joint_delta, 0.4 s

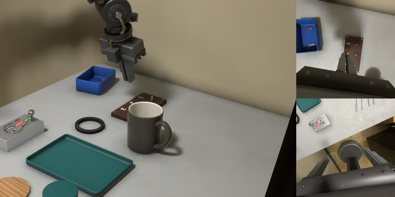R joints 145 -8 -132 101 -30 46 -157, 457 6 1039, 0 0 -100, 0 -100 0, 110. L joints 107 22 -132 54 -82 17 34, 643 438 900, -3 34 -94, 99 11 1, 4. Torso joints 640. Camera 1312 -253 1304, -59 68 -44, 73 68 6

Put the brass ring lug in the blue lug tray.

R501499501500500500501500 L565570452705514532763496
